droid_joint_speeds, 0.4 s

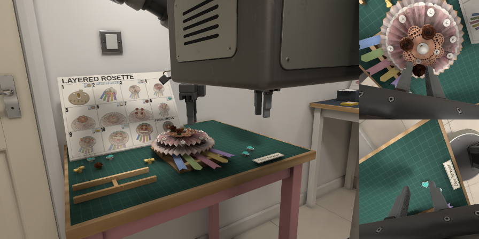R joints 101 37 -116 135 -70 -7 109, 378 -247 122, 0 0 -100, -97 23 0, 38. L joints 101 -7 -116 94 -62 9 60, 459 -29 113, 0 -1 -100, 75 -66 1, 25. Torso joints 756. Base. Camera -167 301 279, 89 -41 -22, -43 -90 -5

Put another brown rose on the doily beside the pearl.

[0.00, 0.01, 0.00, 0.00, 0.00, 0.00, 0.00, 0.66, -0.09, -0.03, -0.05, -0.06, 0.01, -0.04, -0.03, 0.82, 0.000, 0.000, 0.000, 0.000]
